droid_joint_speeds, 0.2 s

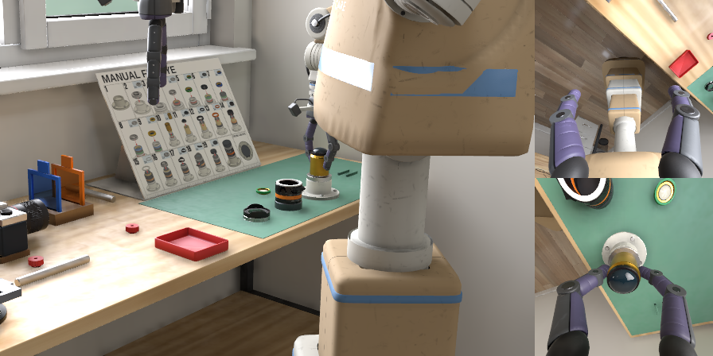R joints 111 122 -127 78 -69 -6 110, 29 -673 80, -1 1 -100, 46 -89 -1, 38, tips 0 -28 146, 0 27 146. L joints 124 -13 -105 78 -74 36 -87, 347 -13 351, 0 0 -100, 0 -100 0, 126, tips 0 75 146, 0 -74 147. Torso joints 575. Base. Camera 260 1179 546, -6 -96 -26, -100 5 3

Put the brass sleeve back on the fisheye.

[0.07, 0.03, 0.01, -0.04, -0.04, -0.03, 0.40, 0.80, 0.000, -0.038, 0.008, 0.000, 0.056, 0.014, 0.00, -0.01, 0.00, -0.01, 0.00, 0.00, 0.00, 0.00, 0.000, 0.000, 0.000, 0.000, 0.000, 0.000, 0.000, 0.000, 0.000, 0.00]
